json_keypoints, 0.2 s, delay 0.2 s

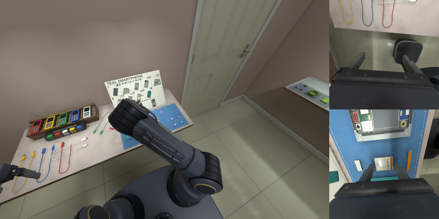R 510 -23 35, 0 0 -100, -100 0 0, 62. L 324 470 225, 0 0 -100, 0 -100 0, 110. Base. Head -24 50. Camera 43 -29 736, 59 -26 -76, -40 -92 0
{"right": {"points": [509.6, -22.9, 154.9, 550.8, -22.7, 34.9, 468.3, -22.5, 34.9]}, "left": {"points": [324.4, 470.4, 344.9, 324.2, 405.1, 225.1, 324.2, 535.1, 224.8]}, "base": [0.0, 0.0, 0.000], "head": [-0.415, 0.870]}

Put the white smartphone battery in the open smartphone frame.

{"right": {"points": [510.2, -22.2, 142.4, 551.3, -21.8, 22.4, 468.9, -22.4, 22.5]}, "left": {"points": [324.3, 470.4, 344.8, 324.1, 405.3, 224.9, 324.1, 535.3, 224.7]}}
